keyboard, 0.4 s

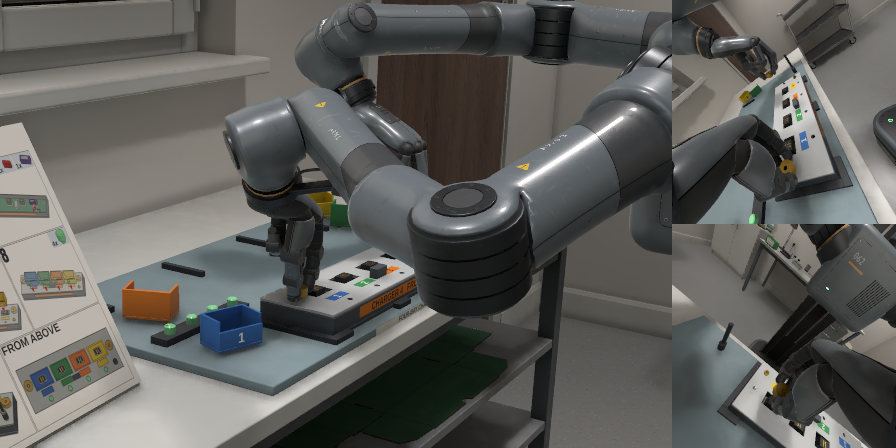R 93 358 1497, 0 100 0, 89 0 -46, 17, tips 17 30 123, 25 64 124, 6 65 125, -14 43 56. L -30 409 1264, 0 100 3, -23 3 -97, 17, tips 17 -29 124, 25 -63 125, 6 -62 125, -14 -43 56. Base. Camera 476, 1 26 97, 100 -4 0

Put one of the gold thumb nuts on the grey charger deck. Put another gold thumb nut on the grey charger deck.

R> d13 f13 w11 q31 x15 L> x15
